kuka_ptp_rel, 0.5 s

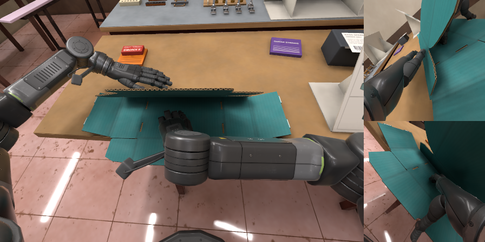R joints 84 -1 -85 114 32 -90 71, 381 171 771, 9 6 -99, 80 60 10, 96, tips 15 -36 106, 21 129 107, 4 129 109, -12 131 105, -31 125 83. L joints 68 66 -52 79 126 -74 -71, 528 340 775, 3 -28 -96, -28 92 -27, 31, tips 59 -102 74, 27 -143 97, 4 -154 102, -18 -145 98, -40 -123 86. Torso joints 139. Base. Head 21 41. Camera 185 32 1202, 53 27 -80, 35 -93 -8

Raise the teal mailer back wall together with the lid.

R: PTP_REL {A1 0.00, A2 0.01, A3 0.00, A4 0.07, A5 -0.02, A6 -0.03, A7 0.03}
R: SET_middle({middle_x 0.5, middle_y 1.2, middle_z -1.1})
L: PTP_REL {A1 1.69, A2 -9.74, A3 3.42, A4 -18.93, A5 4.02, A6 -3.75, A7 -5.40}
L: GRIP(31.6)
L: SET_thumb({thumb_x -4.4, thumb_y -1.5, thumb_z -0.2})
